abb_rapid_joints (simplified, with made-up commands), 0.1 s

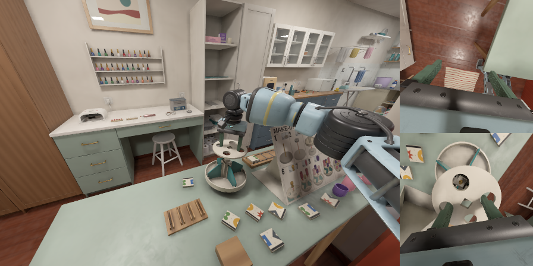R joints 136 39 -101 64 101 -94 72, 631 -344 159, -1 0 -100, 75 66 0, 66. L joints 134 91 -83 127 -77 107 -142, 344 428 169, 1 0 -100, 0 -100 0, 110. Torso joints 361. Base. Camera 215 -34 474, 83 -33 -44, -37 -93 0
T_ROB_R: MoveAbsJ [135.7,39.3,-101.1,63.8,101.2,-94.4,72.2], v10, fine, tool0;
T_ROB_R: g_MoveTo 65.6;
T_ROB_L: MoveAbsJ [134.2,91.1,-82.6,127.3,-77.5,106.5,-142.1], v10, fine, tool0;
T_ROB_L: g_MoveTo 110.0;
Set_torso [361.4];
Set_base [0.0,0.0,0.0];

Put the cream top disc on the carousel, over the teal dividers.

T_ROB_R: MoveAbsJ [135.9,40.1,-100.9,66.9,101.2,-94.3,74.8], v150, fine, tool0;
T_ROB_R: g_MoveTo 55.9;
T_ROB_L: MoveAbsJ [134.2,91.1,-82.6,127.3,-77.4,106.5,-142.1], v10, fine, tool0;
Set_base [-0.1,0.0,0.0];
